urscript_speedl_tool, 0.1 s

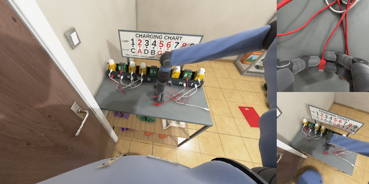R 161 708 500, -1 100 0, 9 0 -100, 10, tips 0 -19 158, 15 11 159, -15 16 159. Base. Camera 709, 0 79 62, 100 0 0

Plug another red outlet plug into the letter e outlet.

speedl(in_tool([-0.012, 0.011, -0.063, -0.02, 0.00, 0.10]), a=5)
rq_move(255)
set_thumb([0.000, 0.016, -0.005])
set_index([0.000, -0.019, -0.004])
set_middle([0.000, -0.018, -0.004])
set_base([0.000, 0.000, 0.00])
